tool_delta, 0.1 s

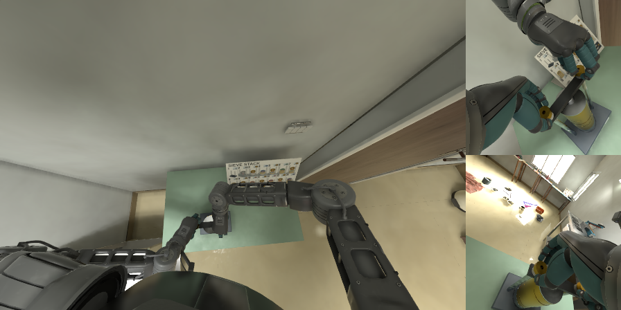R -42 785 -37, -2 100 -3, -6 -3 -100, 29, tips 15 24 124, 24 67 125, 7 69 125, -10 40 66. L -171 785 -47, 1 100 0, -30 1 -96, 27, tips 15 -25 124, 23 -67 126, 7 -68 126, -10 -40 66. Base. Head 14 69. Camera 1848, 0 93 36, 100 0 0

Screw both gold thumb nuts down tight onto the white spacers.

R499500501500501481499t500499500i500501500m500501500r500500500 L500501501500499480496t500498499i500501499m500501499r500500499 B500500500
